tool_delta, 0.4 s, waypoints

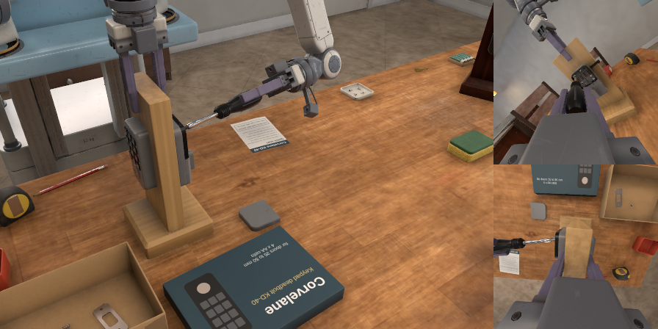R -165 364 664, 0 100 -1, -86 0 -51, 35. L -14 422 773, -74 -1 -68, -54 60 58, 29. Camera 649, 0 60 80, 100 1 0

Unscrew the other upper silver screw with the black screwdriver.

R498498507500499499490 L497503497498499618490
